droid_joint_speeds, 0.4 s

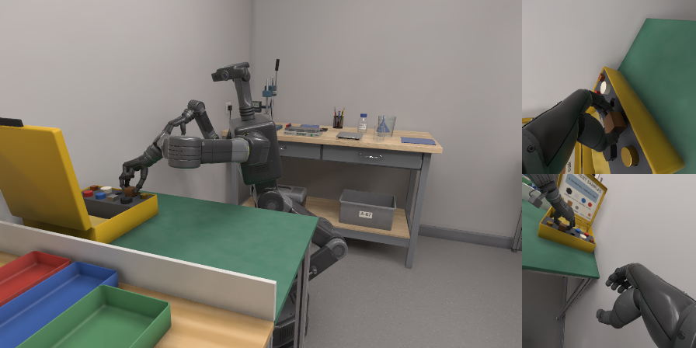R joints 37 54 21 132 88 -97 12, 393 -285 982, 18 21 -96, 83 50 26, 48, tips 15 15 124, 21 78 125, 4 79 125, -13 79 121, -27 81 109. L joints 112 44 -100 122 48 -76 47, 530 153 882, 27 37 -89, -86 51 -5, 30, tips 15 -25 124, 23 -69 125, 6 -70 125, -10 -42 56, -22 -42 51. Torso joints 172. Base. Camera 258 1408 1307, -17 -94 -29, -98 18 2

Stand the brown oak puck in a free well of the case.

[0.00, 0.00, 0.00, 0.00, 0.00, 0.00, 0.00, 0.49, 0.000, 0.000, 0.000, 0.000, 0.000, 0.000, 0.000, 0.000, 0.000, 0.000, 0.000, 0.000, 0.000, 0.000, 0.000, -0.01, 0.00, -0.01, 0.00, -0.02, 0.00, 0.01, 0.84, 0.000, 0.000, 0.000, 0.000, 0.000, 0.000, 0.000, 0.000, 0.000, 0.000, 0.000, 0.000, 0.000, 0.000, 0.000, 0.000, 0.000, 0.000, 0.000]
